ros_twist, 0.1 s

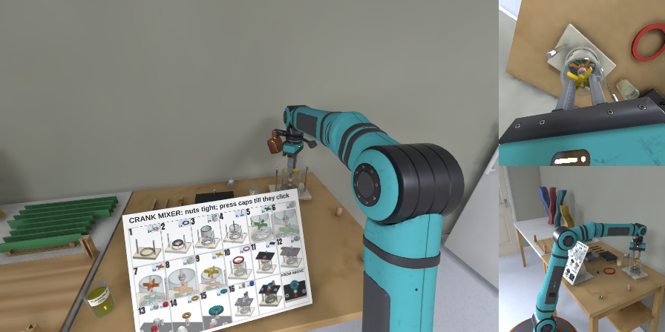R 790 131 935, -1 0 -100, -88 47 0, 26. Base. Camera -66 252 1393, 88 6 -47, 7 -100 -1

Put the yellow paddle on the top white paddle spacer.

twist: {linear: {x: 0.003, y: 0.002, z: -0.083}, angular: {x: 0.00, y: 0.00, z: 0.00}}
gripper: {position: 0.018}
cmd_vel: {linear: {x: 0.000, y: 0.000}, angular: {z: 0.00}}
